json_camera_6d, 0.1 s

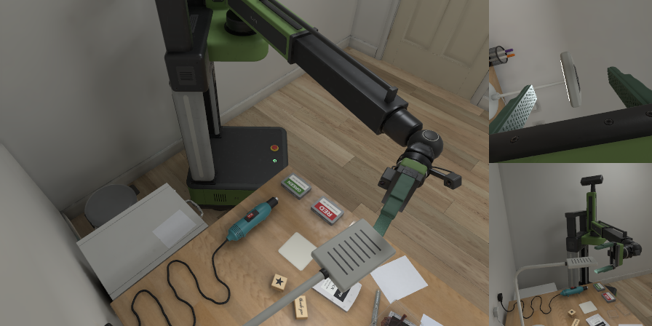R 259 122 640, -60 63 -50, -3 -64 -76, 105. Camera 1736, -3 -64 -77
{"arm": {"position": [0.259, 0.122, 0.640], "rotation": [0.803, 0.438, -0.405, -0.034, -0.644, -0.764], "gripper": 0.105}}

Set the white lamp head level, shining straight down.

{"arm": {"position": [0.284, 0.096, 0.661], "rotation": [0.801, 0.440, -0.406, -0.034, -0.644, -0.764], "gripper": 0.110}}
